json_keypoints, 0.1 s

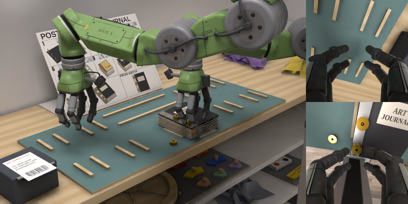R 328 43 73, -6 -2 -100, 20 -98 0, 28, tips 18 -22 147, 18 22 146, -18 22 146, -18 -21 147. L 481 329 110, 0 0 -100, -32 95 0, 32, tips 18 24 147, 18 -24 146, -18 -24 147, -18 24 146. Base. Camera -495 939 626, 69 -62 -38, -67 -74 -2
{"right": {"points": [334.7, 44.6, 192.7, 322.8, 66.0, 72.8, 332.5, 19.3, 73.0], "thumb": [18.0, -22.2, 146.6], "index": [18.4, 21.5, 146.4], "middle": [-18.4, 21.6, 146.2], "ring": [-18.4, -21.5, 147.0]}, "left": {"points": [480.3, 329.5, 230.0, 472.4, 354.2, 109.9, 489.3, 304.5, 110.0], "thumb": [18.5, 24.1, 146.7], "index": [18.4, -24.4, 146.2], "middle": [-18.4, -23.8, 146.7], "ring": [-18.4, 23.8, 146.4]}, "base": [0.0, 0.0, 0.000]}

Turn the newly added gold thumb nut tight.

{"right": {"points": [343.0, 45.2, 191.8, 320.2, 61.7, 72.7, 338.7, 18.0, 72.6], "thumb": [18.0, -22.2, 146.2], "index": [18.4, 21.9, 146.3], "middle": [-18.4, 21.5, 146.0], "ring": [-18.4, -21.9, 146.4]}, "left": {"points": [480.9, 329.7, 229.5, 472.9, 354.3, 109.4, 489.9, 304.7, 109.5], "thumb": [18.5, 23.3, 146.6], "index": [18.4, -25.0, 147.0], "middle": [-18.4, -23.5, 146.8], "ring": [-18.4, 23.1, 146.3]}, "base": [0.0, -0.1, 0.000]}
